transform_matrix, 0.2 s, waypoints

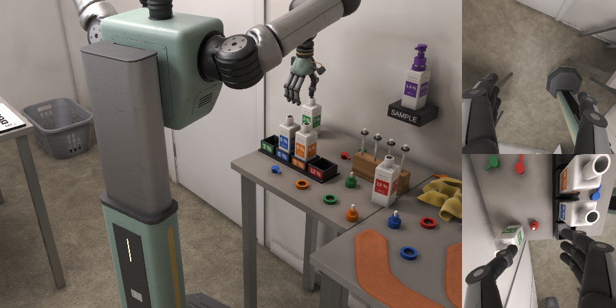R 565 -159 1050, -1 0 -100, -97 26 1, 71, tips 0 -45 144, 23 44 146, 0 44 147, -23 44 147. L 442 428 1157, 0 0 -100, 0 -100 0, 126, tips 0 76 145, 23 -74 147, 0 -74 147, -23 -74 147. Base. Camera -893 -915 1720, 70 52 -48, 58 -81 -3
right matrix: -0.256 -0.967 -0.009 0.565 -0.967 0.256 0.003 -0.159 0.000 0.010 -1.000 1.050; gripper: 0.071; thumb: 0.000 -0.045 0.144; index: 0.023 0.044 0.146; middle: 0.000 0.044 0.147; ring: -0.023 0.044 0.147
left matrix: 1.000 0.000 -0.002 0.442 0.000 -1.000 -0.001 0.428 -0.002 0.001 -1.000 1.157; gripper: 0.126; thumb: 0.000 0.076 0.145; index: 0.023 -0.074 0.147; middle: 0.000 -0.074 0.147; ring: -0.023 -0.074 0.147
base: 0.000 0.000 0.000

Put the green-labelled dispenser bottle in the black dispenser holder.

right matrix: -0.256 -0.967 -0.005 0.617 -0.967 0.256 0.001 -0.153 0.000 0.005 -1.000 1.043; gripper: 0.072
left matrix: 1.000 0.000 -0.001 0.442 0.000 -1.000 -0.001 0.428 -0.001 0.001 -1.000 1.157
